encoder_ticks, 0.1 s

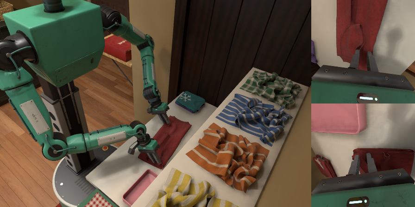R joints 25 4 -66 80 -3 -70 150, 537 78 811, 52 7 -85, -84 -11 -53, 20. L joints -7 52 -42 113 0 -55 -21, 411 335 815, 53 8 -84, -84 -11 -54, 20. Torso joints 824. Base. Camera 950 -490 1812, -45 60 -66, 78 62 3
2331,2094,1302,2957,2015,1257,3755,20,1967,2644,1574,3335,2045,1417,1812,20,824,0,0,2048

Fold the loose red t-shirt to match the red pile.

2331,2090,1316,2967,2067,1213,3725,20,1974,2656,1567,3350,2097,1394,1796,20,824,0,0,2048
